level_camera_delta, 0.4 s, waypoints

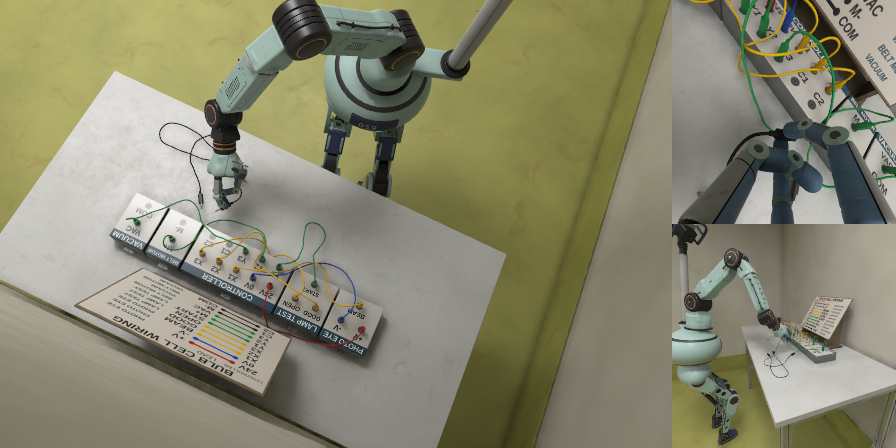R -136 1450 507, 2 68 -74, -100 -4 -7, 17, tips 0 27 99, 10 2 142, -12 2 142. Base. Camera 1531, 11 95 30, 99 -11 0

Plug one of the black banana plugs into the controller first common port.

R506491494496525475485t500500501i487498493m513498493
